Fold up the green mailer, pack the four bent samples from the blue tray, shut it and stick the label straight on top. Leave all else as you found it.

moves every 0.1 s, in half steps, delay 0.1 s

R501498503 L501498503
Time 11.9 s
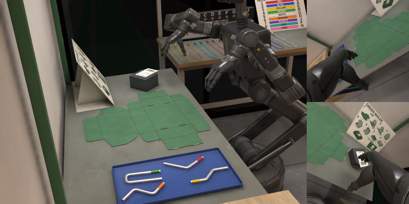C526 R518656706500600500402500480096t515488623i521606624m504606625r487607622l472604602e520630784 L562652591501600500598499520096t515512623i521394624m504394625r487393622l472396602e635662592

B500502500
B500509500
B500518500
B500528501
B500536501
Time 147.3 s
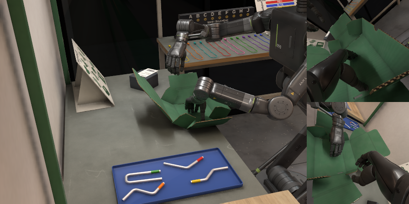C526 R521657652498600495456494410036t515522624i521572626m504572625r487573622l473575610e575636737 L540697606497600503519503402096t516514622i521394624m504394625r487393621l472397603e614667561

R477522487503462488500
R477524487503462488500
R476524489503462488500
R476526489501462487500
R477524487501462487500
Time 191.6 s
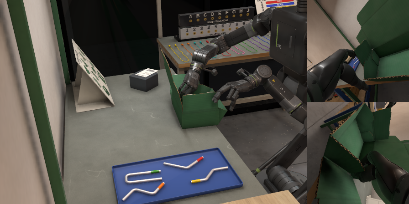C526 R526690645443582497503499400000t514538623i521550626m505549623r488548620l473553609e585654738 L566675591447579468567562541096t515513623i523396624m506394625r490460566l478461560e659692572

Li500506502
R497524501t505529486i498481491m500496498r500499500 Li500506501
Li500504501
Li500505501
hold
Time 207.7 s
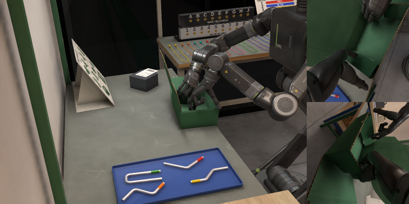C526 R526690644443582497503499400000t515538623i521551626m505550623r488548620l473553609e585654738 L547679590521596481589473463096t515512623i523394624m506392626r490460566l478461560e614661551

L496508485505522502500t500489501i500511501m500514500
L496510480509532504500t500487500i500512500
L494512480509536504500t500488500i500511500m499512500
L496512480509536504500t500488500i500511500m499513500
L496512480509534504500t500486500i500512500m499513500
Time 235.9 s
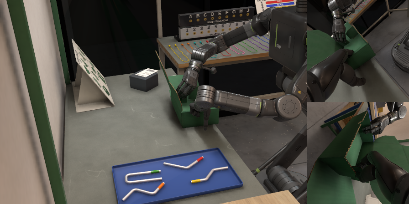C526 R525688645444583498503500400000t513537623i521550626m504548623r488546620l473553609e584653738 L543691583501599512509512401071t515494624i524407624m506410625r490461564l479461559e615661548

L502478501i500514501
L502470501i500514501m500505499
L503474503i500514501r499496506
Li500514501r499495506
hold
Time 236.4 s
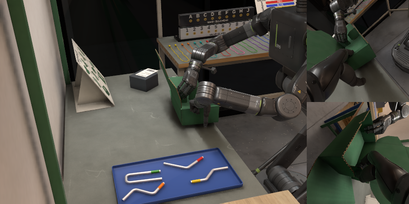C526 R525688645444583498503500400000t513537623i521550626m504548623r488546620l473553609e584653738 L543687583501599511510511401068t515494624i524411625m506413625r490461564l479461559e615659548

hold
L504504500t500502500i499511502m500500499r499495507
L505510498t500508500i499505503m500493500
L505516498t500513500i500498503m500486500r499494507
L505516498t500513500i499501503m500483500r499494507
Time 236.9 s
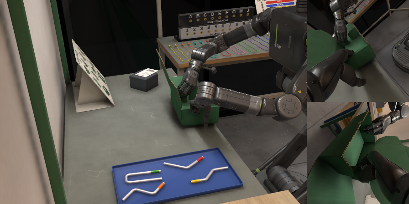C526 R525688644444583498503499400000t513537623i521550626m504548623r488546620l473553609e584653738 L543688582501599511510511401078t515499624i524404625m506409625r490461565l479461559e615660548

L504514500i499506503m500490500r499494507
L505510502i499510503m500497500r499494508
L505506502i499515504r499493508
Li499519505m500501500r498493508
Li499521506r498493508
Li500522506
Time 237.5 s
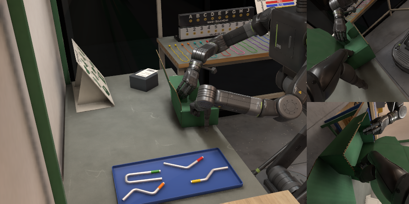C526 R525688645444583498503500400000t513537623i521550626m504548623r488546620l473553609e584653738 L543690582501599512511512401096t515510624i524389622m506396625r491461565l479461559e616661548

L506506501497510503500i499524506
Rt499530486 Li499525507r498492509
Li499526507
Li499526506
Li499526506r497492510
Li499527506
Li498528506
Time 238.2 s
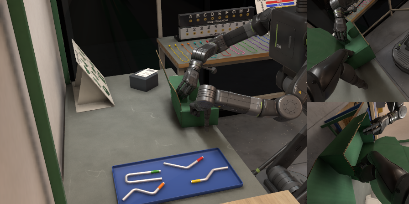C526 R525688645444583498503500400000t514537623i521550626m504548623r488546620l473553609e584653738 L543690582502599512512512401096t515510624i524391623m506396625r491461565l479461559e616661548

L508506502496510505500i497529506r498491510
L509506504496504505500
L511506505496498505500i497530506
L512506503498494505500
L510506502498498505500i496528505
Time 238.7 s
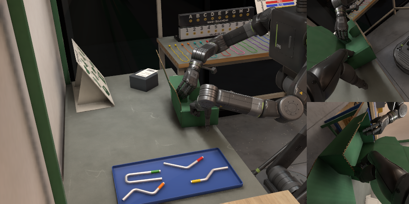C526 R525688645444583498503500400000t514537623i521550626m504548623r488546620l473553609e584653738 L543690582501599512518512402096t515510624i526394624m506396625r490461565l479461559e617662547

L508506502i496527504
L506506501497510503500
Rt500530485 Li496525504
Li495525504
hold
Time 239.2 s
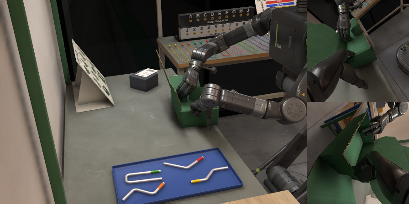C526 R525688645444583498503500400000t514537623i521550626m504548623r488546620l473553609e584653738 L544690583501599512524512404096t515510624i525398626m506396625r490461565l479461559e620663547

hold
Li502491497m498487497r499500494l500501496
Li503494498m498486497
Li504495498m498486496l500501496
Li505495498m499489497r499500497l501501498
Li504495497m500492497r499500497
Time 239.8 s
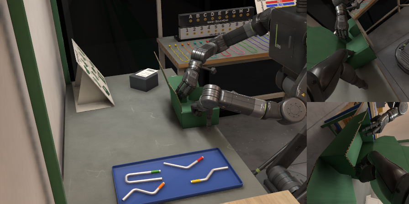C526 R525689645444583498503500400000t513537623i521550626m504549623r487548621l473553609e584653738 L544691583500599511521511403096t515510624i527393624m504383622r490461560l478461555e620663547

Li502494497m500494498
Li499494497m500495499r499500497
Li498494497
Ri498483492m501495497r501497499 Li498494497m500496499
Li499494497m500496498r500499499
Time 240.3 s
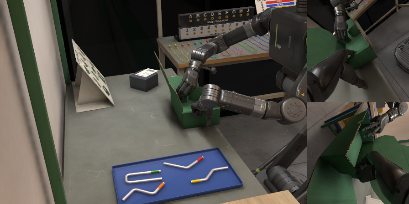C526 R525688644444583498504500400000t513537623i521550626m504549624r487548621l473553609e584653738 L544691583500599511519511402096t515510624i529389622m504371619r489461557l478462554e619663547

Lm500496499
Rt501530486i497482492m500496498r501496498 Li501494497
Li501494497
hold
Ri499484493m501495498 Li500494497
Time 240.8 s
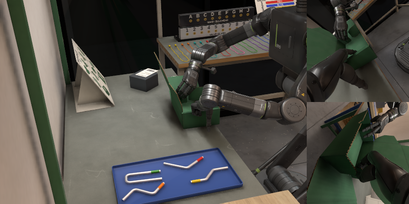C526 R525688645444583498504500400000t513537623i520550625m504550623r488548621l473553609e584653738 L544691583500599511519511402096t515510624i528383619m504366618r489461557l478462554e619663547

L504498502i501494496
Li501494496
Rt502530485i498483492m500496498
Li500495497
Li500495497
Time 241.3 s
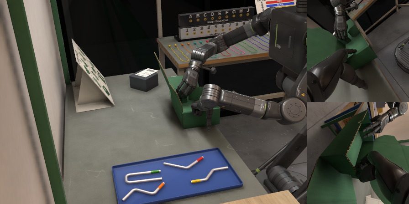C526 R525688645444583498504500400000t514538623i521550626m505550624r488548621l473553609e584653738 L545691583500599511519511402096t515510624i529378616m504366618r489461557l478462554e620663547

Li500495496
Rt502529486i499483493 L502496501i501495496
L502486501i501495496
L502472501
L502468505499502502500i501495496
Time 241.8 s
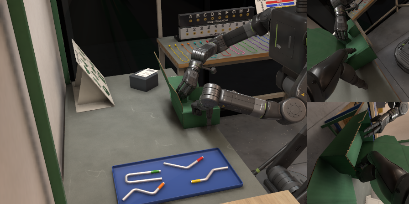C526 R525689644444583498504500400000t514538623i521550626m504550624r488548621l473553609e584653738 L545690583500599511519511402096t515510624i529373613m504366618r489461557l478462554e619663547

L500474513501504503500i500495496
L500486524504508502500i498495496
L499492530505510502500i497495496
Rr501495497 L500498524i497496497
Li498498498
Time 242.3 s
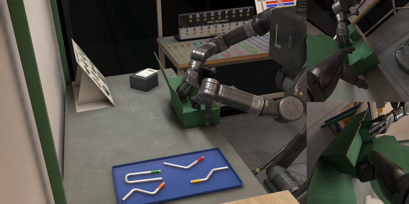C526 R525688644444583498504500400000t514538623i521550626m504550624r488548621l473553609e584653738 L544685588499599513514513402096t515510624i527367609m504366618r489460557l478462554e617662548

Li498500500
Li499501501
hold
Lt501503499i499528516m502524508r501499506l501499504
Li499527516r501500507
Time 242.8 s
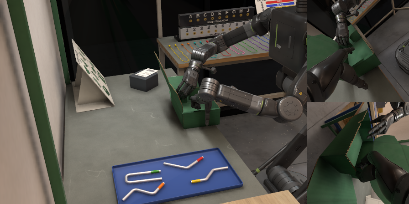C526 R525688644444583498504500400000t514538623i521550626m504550624r488548621l473553609e584653738 L544685588498599513513513402096t515510624i525368609m504367618r489460557l478462554e617662549

Lr501499505
Lm501508501r500500503l500500502
Lr500500502
Rt503529486m500495497 Lr500500502l500500501
Lr500500502
hold
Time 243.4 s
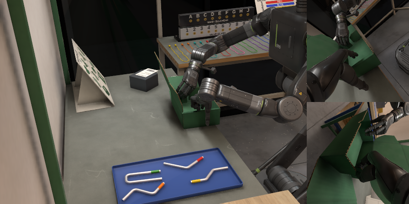C526 R525688644444583498504500400000t514538623i521550626m504550623r488548621l473553609e584653738 L544686588498599513513513402096t516513623i524394624m507393626r490460566l479461559e617662549

hold
Lt499490501i500505501m500505499
hold
Lt500491501i500505501m500504500
Lt500493500i500506500m500506500
Lt500493500
Lt500494500i500504500m500505500
